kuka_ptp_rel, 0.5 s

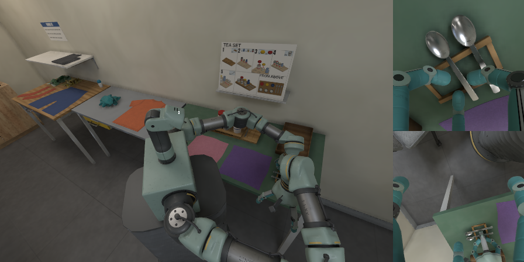R joints 97 43 -75 119 -124 132 120, 410 -192 196, 0 0 -100, 0 100 0, 142, tips 0 -82 147, 71 41 147, -71 41 147. L joints 90 9 -102 65 -114 94 -106, 592 38 18, 0 0 -100, -68 -73 0, 26, tips 0 21 133, 18 -10 133, -18 -10 133. Torso joints 271. Base. Camera 120 -455 892, 5 75 -66, 98 -18 -13

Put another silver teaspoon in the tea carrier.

L: PTP_REL {A1 -0.39, A2 0.08, A3 -0.09, A4 -0.10, A5 -0.10, A6 -0.38, A7 0.02}
L: GRIP(25.8)
